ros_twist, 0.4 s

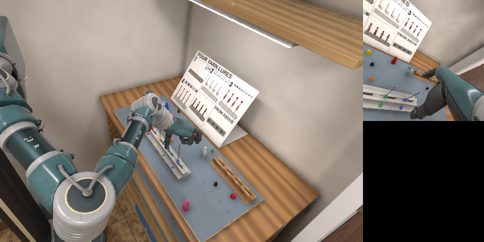R 535 -232 160, 10 -4 -99, 98 -17 11, 93, tips 15 -7 124, 23 99 126, 6 103 126, -10 41 66, -22 39 59. Camera 239 -706 750, 39 65 -66, 89 -44 10

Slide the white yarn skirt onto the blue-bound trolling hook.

twist: {linear: {x: 0.050, y: 0.050, z: 0.039}, angular: {x: 0.00, y: 0.02, z: 0.01}}
gripper: {position: 0.058}
thumb: {thumb_x: 0.000, thumb_y: 0.035, thumb_z: 0.000}
index: {index_x: -0.001, index_y: -0.033, index_z: 0.000}
middle: {middle_x: 0.000, middle_y: -0.037, middle_z: 0.000}
ring: {ring_x: 0.000, ring_y: 0.000, ring_z: 0.000}
little: {little_x: 0.000, little_y: 0.000, little_z: 0.000}
